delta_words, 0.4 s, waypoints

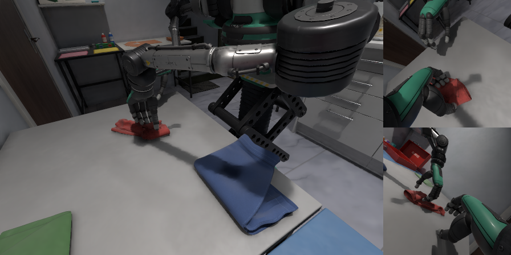R -166 276 637, -30 82 -49, -44 -58 -69, 49, tips 15 15 124, 21 79 126, 4 79 125, -13 79 122, -27 81 109. L -142 301 474, 9 98 -17, 50 -20 -85, 56, tips 15 -11 124, 21 -83 125, 4 -82 125, -13 -83 122, -27 -85 110. Base. Camera 487, -3 57 82, 100 5 0

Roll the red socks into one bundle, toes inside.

R right 0 cw 1 close 1t500499500i500500500m500499500r500500500l500499500 L right 4 up 10 near 6 tipaway 4 tipleft 3 open 1t500500500i500500500m500501500r500500500l500500500 B500500500
